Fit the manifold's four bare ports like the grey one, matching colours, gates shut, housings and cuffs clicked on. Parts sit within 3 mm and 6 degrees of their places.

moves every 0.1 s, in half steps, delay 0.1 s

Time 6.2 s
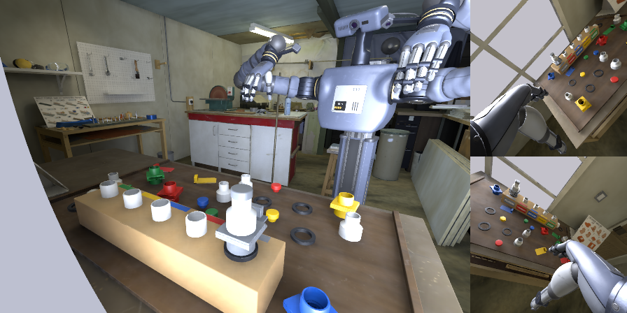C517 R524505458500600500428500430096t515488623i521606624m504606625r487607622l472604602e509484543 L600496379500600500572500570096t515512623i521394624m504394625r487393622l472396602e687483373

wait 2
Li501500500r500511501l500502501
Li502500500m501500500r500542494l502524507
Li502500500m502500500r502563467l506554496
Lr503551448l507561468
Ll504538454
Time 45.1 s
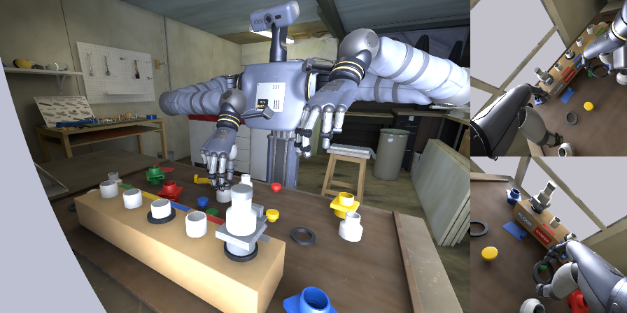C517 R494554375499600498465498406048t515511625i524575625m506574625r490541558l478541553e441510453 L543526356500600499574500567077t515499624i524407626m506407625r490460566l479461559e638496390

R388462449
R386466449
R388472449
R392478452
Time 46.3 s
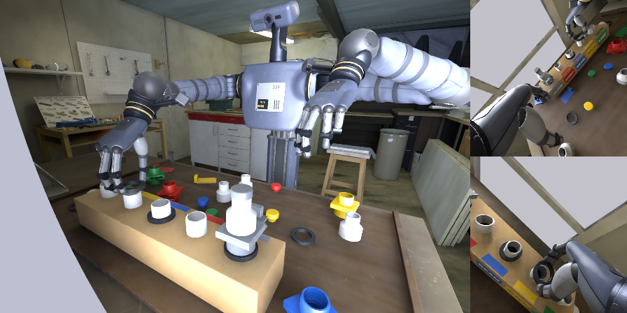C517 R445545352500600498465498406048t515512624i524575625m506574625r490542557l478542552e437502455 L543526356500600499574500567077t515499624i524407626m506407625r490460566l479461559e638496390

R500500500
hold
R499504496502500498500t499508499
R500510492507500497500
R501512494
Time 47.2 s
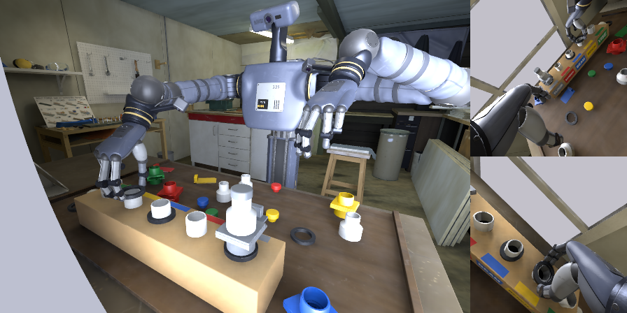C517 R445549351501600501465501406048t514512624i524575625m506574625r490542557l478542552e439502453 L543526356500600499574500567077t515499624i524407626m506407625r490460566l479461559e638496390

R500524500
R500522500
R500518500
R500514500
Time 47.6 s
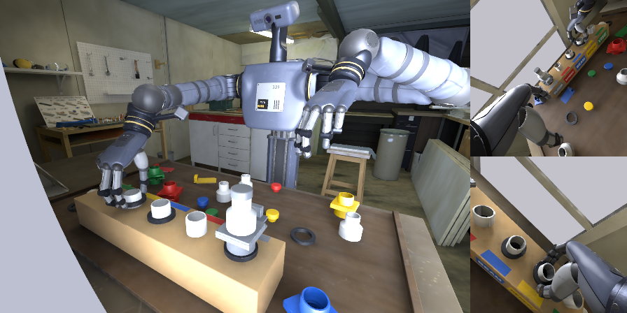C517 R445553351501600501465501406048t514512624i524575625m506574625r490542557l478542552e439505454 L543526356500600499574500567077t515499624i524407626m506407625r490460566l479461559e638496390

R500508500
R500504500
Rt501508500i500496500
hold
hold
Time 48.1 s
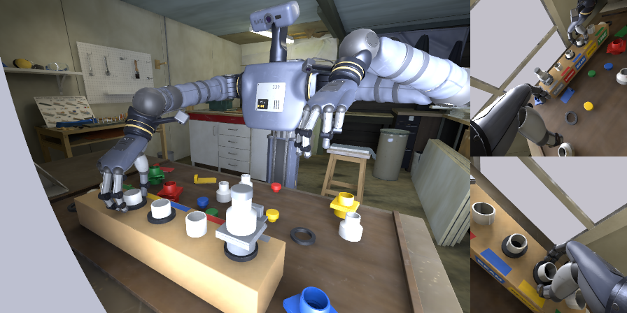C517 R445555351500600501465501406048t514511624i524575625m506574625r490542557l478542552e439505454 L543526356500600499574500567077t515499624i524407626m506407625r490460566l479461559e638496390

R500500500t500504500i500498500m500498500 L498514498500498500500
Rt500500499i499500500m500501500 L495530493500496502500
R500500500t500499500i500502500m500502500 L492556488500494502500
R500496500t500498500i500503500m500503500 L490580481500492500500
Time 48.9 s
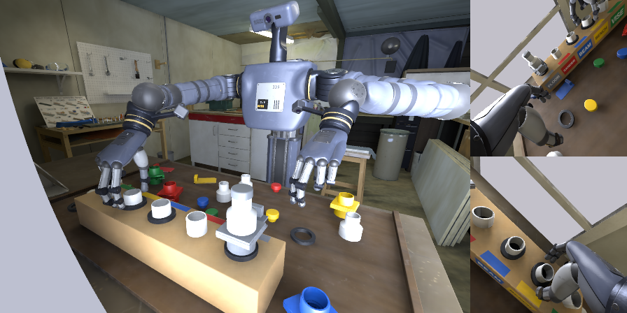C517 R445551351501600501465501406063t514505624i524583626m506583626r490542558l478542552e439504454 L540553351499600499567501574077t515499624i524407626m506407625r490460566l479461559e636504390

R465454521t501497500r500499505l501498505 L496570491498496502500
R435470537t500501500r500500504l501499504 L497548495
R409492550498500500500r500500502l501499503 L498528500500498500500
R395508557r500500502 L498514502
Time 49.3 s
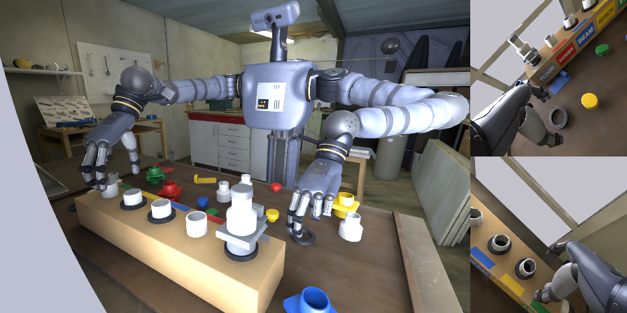C517 R435542357500600501465501406077t515500624i524592626m506592625r490541564l478539558e434501458 L539567349498600498566502575077t515499624i524407626m506407625r490460566l479461559e634510389

R393524560l500500501
R395532559498500502500
R400542556
R402552554 L500500500
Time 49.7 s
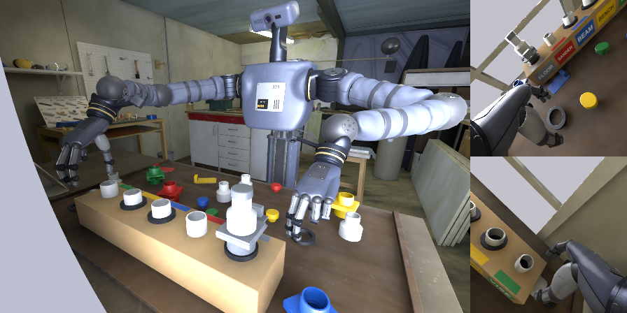C517 R412548369500600499465499406077t515501624i524592626m506592625r490541565l478539559e424503471 L539568349499600498565502576077t515499624i524407626m506407625r490460566l479461559e633511389

R412562548
R427568541498500502500
R453560527
R474548515
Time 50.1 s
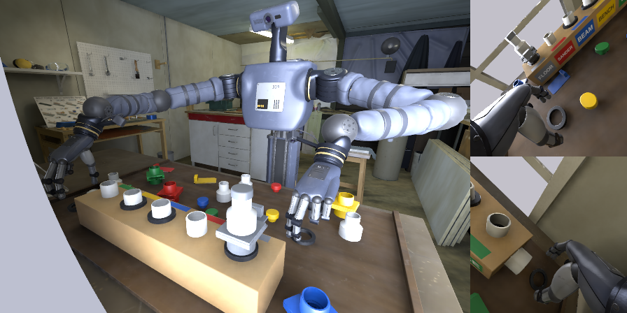C517 R396560378500600498465498406077t515501624i524592626m506592625r490541565l478539559e420509480 L539568349499600498565502576077t515499624i524407626m506407625r490460566l479461559e633511389

R490532506
R498520502
hold
hold
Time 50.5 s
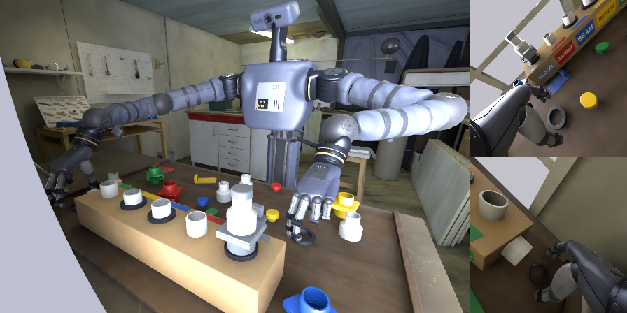C517 R392568380499600498465498406077t515501624i524592626m506592625r490541565l478539559e421512481 L539568349499600498565502576077t515499624i524407626m506407625r490460566l479461559e633511389

hold
L500508500t500495500i499503500m500505500
R500500500 L500518500e498498498
L502524500i500503500m500505500
L500520500t500496500i500503500m500505500
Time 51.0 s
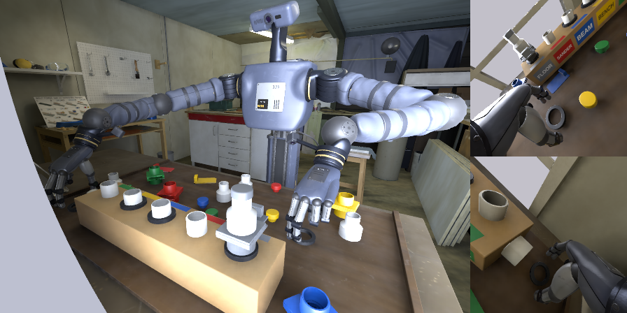C517 R392568380499600498465497406077t515501624i524592626m506592625r490541565l478539559e421513481 L539570349499600499565502576071t515496624i523410626m506411625r490460566l479461559e633511389

L500518500t500496500i500503500m500505500
L500512500t500496500i500503500m500505500
L500506500t500496500i500503500m500505500
Li500503500m500505500
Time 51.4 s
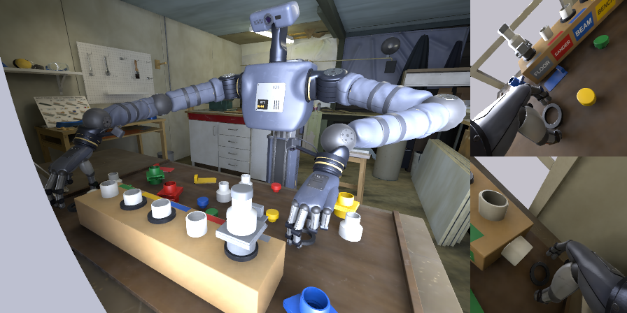C517 R392568380499600498465497406077t515501624i524592626m506592625r490541565l478539559e421513481 L539573349499600498565502576063t515493624i524413626m506416626r490460566l479461559e633512389

Lt500495500i500504500m500505500
Lm500505500
Li500504500m500505500
Lt501495500i500504500m500505500
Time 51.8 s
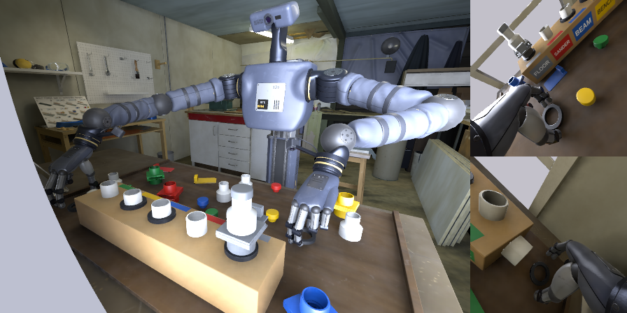C517 R392568380499600498465497406077t515501624i524592626m506592625r490541565l478539559e421513481 L539573349499600499565502576057t514492624i524417626m506423626r490460566l479461559e632512389

L500506498t501499500i500504500m500505500
Li500505500m500501500
Li500505500
L502508500i500506499
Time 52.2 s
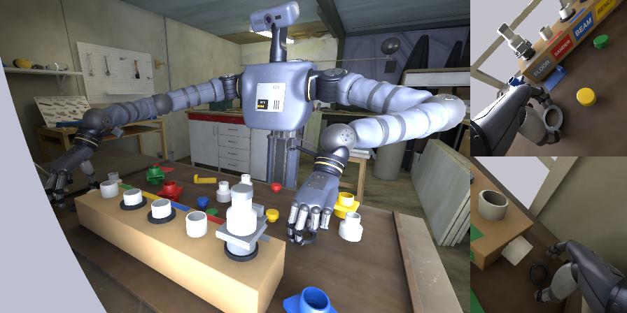C517 R392568380499600498465497406077t515501624i524592626m506592625r490541565l478539559e421513481 L539573349499600499565502576053t515493624i524422626m506427626r490460566l479461559e632512389

Li500506499
L500504500i500506500
L500496500t500498500i500499500
L502484502t500493500i499500500m500503499r500499499l500500499
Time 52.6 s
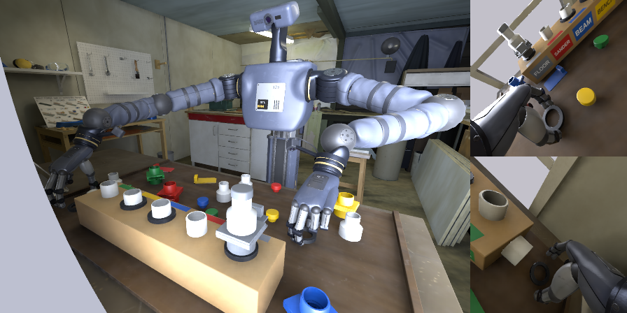C517 R392568380499600498465497406077t515501624i524592626m506592625r490541565l478539559e421513481 L539573349499600499565502576051t515492624i524428625m506426626r490460566l479461559e632512389

L501472513t501490500i500502499m500504499r500500497l500500497
L498464528
L489454541i500505500m500505499r500500497
L476446544t500492500r500500497l501499498
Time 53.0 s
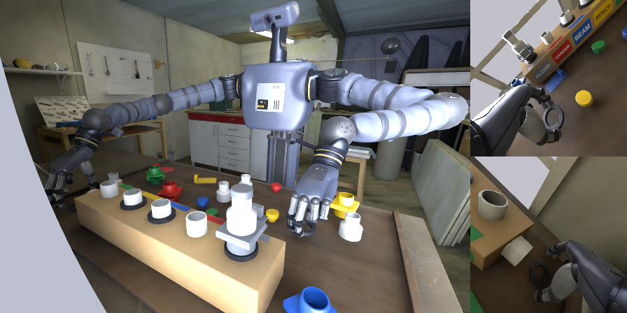C517 R392568380499600498465498406077t515501624i524592626m506592625r490541565l478539559e421513481 L538568352498600498565502576049t515490624i524427625m506426625r490460564l479461557e634510389

L450438532l501499498
L428434513i499504499r500500497l501499498
L410440489l500500498
L401448468e400490460
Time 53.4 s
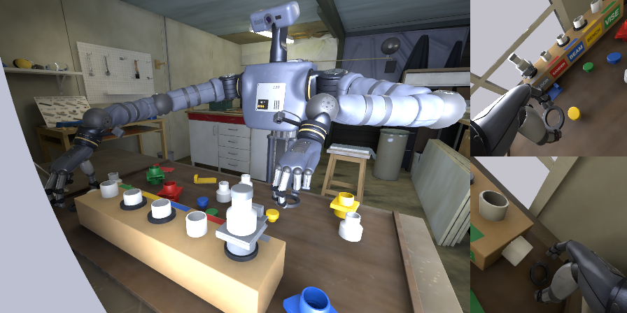C517 R392568380499600498465497406077t515501624i524592626m506592625r490541565l478539559e421513481 L529555359498600498565502576048t515491625i524428626m506427625r490460561l479460555e626509385

L400458452t500491499r500499498l500499498e399484466
L402466442
L406474434
L409480431r500498499
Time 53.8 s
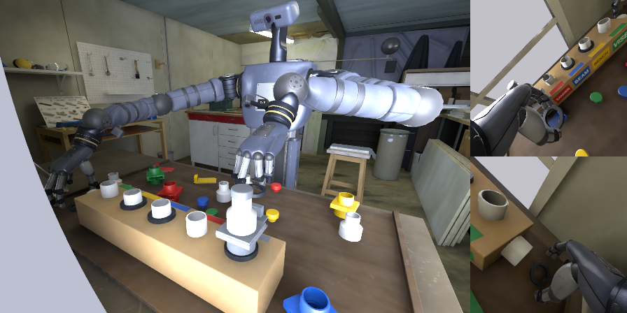C517 R392568380499600498465497406077t515501624i524592626m506592625r490541565l478539559e421513481 L507546349499600499565502576048t515491624i523428625m506427625r490459558l479459553e604507377

L417490431
L426498437
L447504452
L466510468
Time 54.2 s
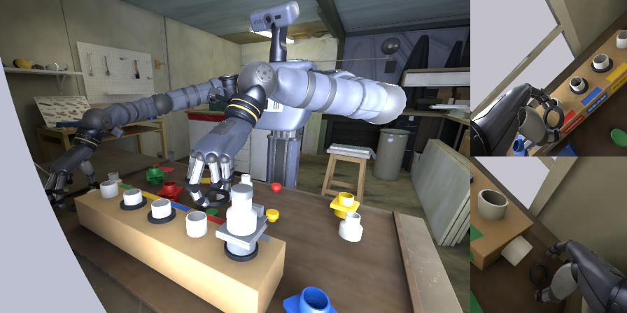C517 R392568380499600498465497406077t515501624i524592626m506592625r490541565l478539559e421513481 L491543336499600499565501576048t515491624i523428625m506427625r490458557l479459552e583505376

L484512480
L494510490
hold
hold
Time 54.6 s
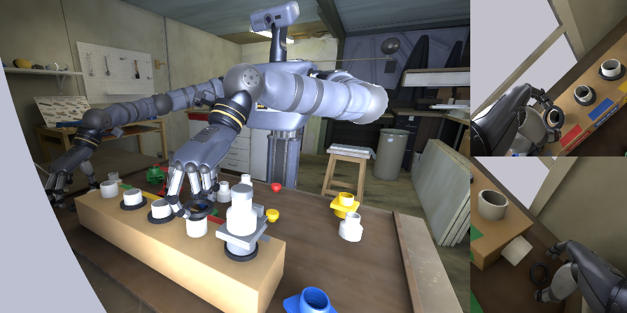C517 R392568380499600498465497406077t515501624i524592626m506592625r490541565l478539559e421513481 L484545330499600499565502576048t515491624i523428625m506427625r490458557l479459552e576506377

hold
L497506495
L496510491
L495512493
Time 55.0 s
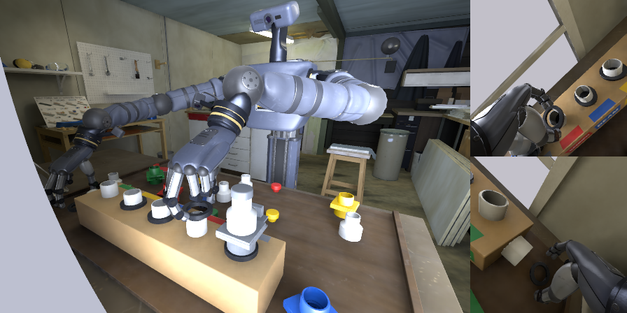C517 R392568380499600498465497406077t515501624i524592626m506592625r490541565l478539559e421513481 L484546329499600498565502576048t515491624i523428625m506427625r490458557l479459552e575506377

L498510498
L500512500
L502514500
L500520500e502502500
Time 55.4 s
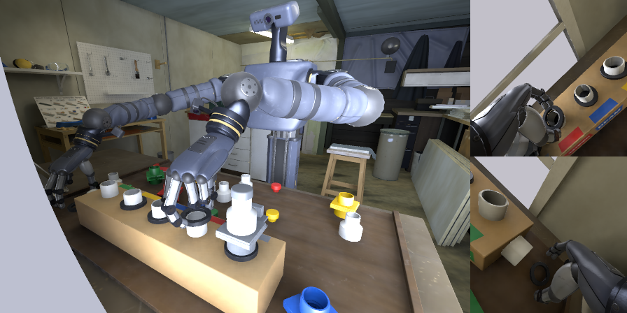C517 R392568380499600498465497406077t515501624i524592626m506592625r490541565l478539559e421513481 L483549328499600498565502576048t515491624i523428625m506427625r490458557l479459552e574507378

L500522500
L500520500
L500520500
L500514500
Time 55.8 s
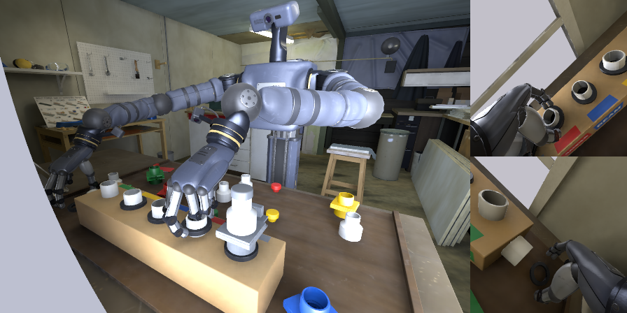C517 R392568380499600498465497406077t515501624i524592626m506592625r490541565l478539559e421513481 L483553328499600498565502576048t515491624i523428625m506427625r490458557l479459552e575508378

L500510500
hold
hold
hold
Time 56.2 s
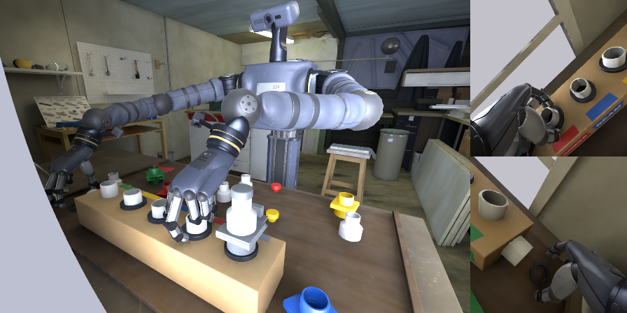C517 R392568380499600498465497406077t515501624i524592626m506592625r490541565l478539559e421513481 L483555328499600498565502576048t515491624i523428625m506427625r490458557l479459552e575509378

R500508500t500505500i500497500m500495500 Lt500495500i500502500m500502500
R500518500 L500498500t500499500i500500501m500500501
R500522502t500505500i500497500m500495500 Lt500502500i500498500m500499500
R500522502t500505500i500497500m500495500 L500496500t500503500i500497500m500497500
R502518500t500505500i500497500m500495500 L500486500t500504500i500496499m500496499
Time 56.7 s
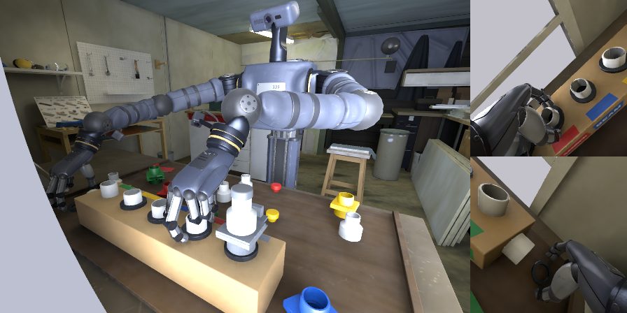C517 R392570380499600498465497406069t515505624i524590626m506588625r490541565l478539559e421514481 L483555328499600498565502576050t515491624i523427626m506426626r490458557l479459552e575509378

R502512498t500505500i500497500m500495500 L500472500t500507500i500488500m500488500r500500502l500501502
Rt500505500i500497500m500495500 L502452500t500510500i500483500m500483500r500500503l500500503
R500506500i500497500m500495500 L502434498t500505500r500500504l500502505
Rt501505500i500496500m500495500 L505412495t501500500m500493499r499500504
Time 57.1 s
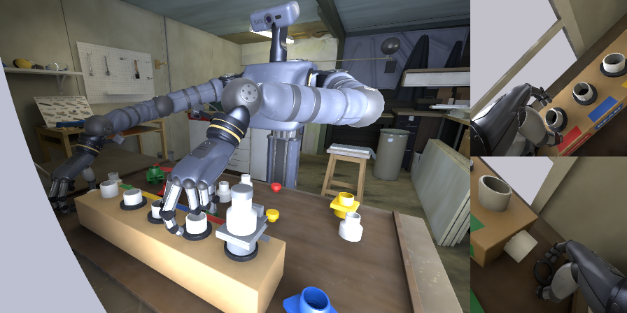C517 R392573380499600498465498406061t514508624i524586626m506582626r490541565l478539559e422515480 L483549328499600498565502576069t515499624i523415626m507415626r490458559l478459554e575507378

Rt501505500i500496500m500495500 L512398490t500497500r500503504l500500502
Ri500496500m500495500 L531402478r500502504l500500502e516450493
Rt501505500i500496500m500495500 L552424466t500499500e532458493
Rt500506500i500495500m500495500 L574466453r500500502e547484492
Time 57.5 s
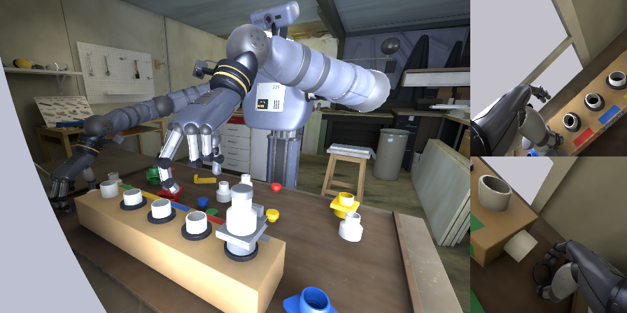C517 R392573380499600498465498406054t515509624i524581626m506575626r490541565l478539559e422515480 L487528326498600498565502576077t515499624i524408626m507408625r490460564l478460558e576497376

R500508498t500501500i500495499m500499499 L586510443e557504492
Ri500494499 L589548442502500498500l501500501
Ri500495500 L586568443
Ri500496500 L579580448
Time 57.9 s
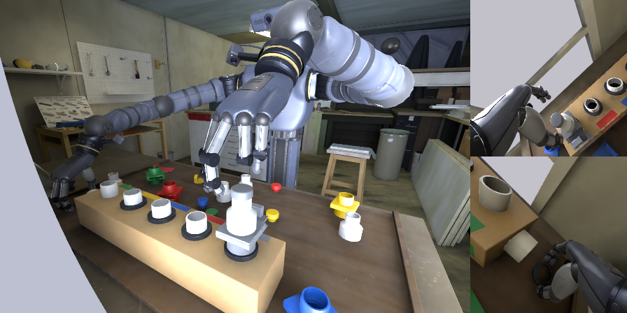C517 R392573380499600498465498406051t514509624i524576625m506574625r490541565l478539559e422515480 L502526317499600498565502576076t515499624i523408626m507408625r490460566l478460559e588497375

R500506502t501506500i500501500m500499500 L574586453
R500496502t501510500i500499500m500497500r500500497l501501498 L564584459
R500482502 L555578465500500498500
R500462500t501509500i499496499m500495499r500500497l501501497 L538562476
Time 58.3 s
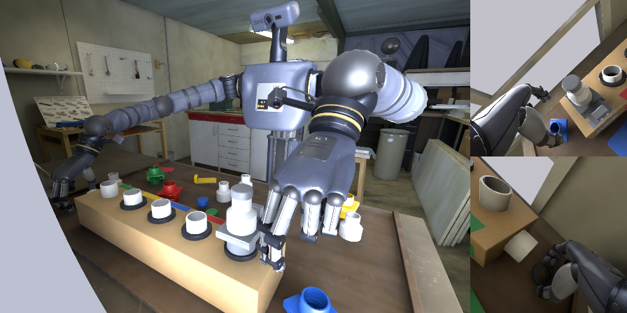C517 R393573380499600498465498406049t514511624i524575625m506574625r490541565l478539559e421515480 L521546305499600499565501576076t515499624i523408626m507408625r490460566l479460560e597506376

R502446498i499494499r500500497 L524542485
R507430497l500500498 L512524492
R516416493r500500497l500500498 L505512497
R534406483
